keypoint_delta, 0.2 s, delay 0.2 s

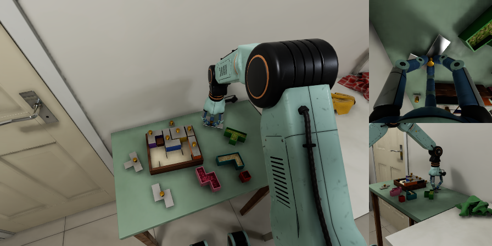R 125 611 531, 0 100 0, -23 0 -97, 13, tips 0 -14 147, 12 7 148, -12 7 148. Base. Camera 638, 0 76 65, 100 0 0

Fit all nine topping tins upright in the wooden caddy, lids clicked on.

R501476496506500511496500490t500529480i465480468m535479468
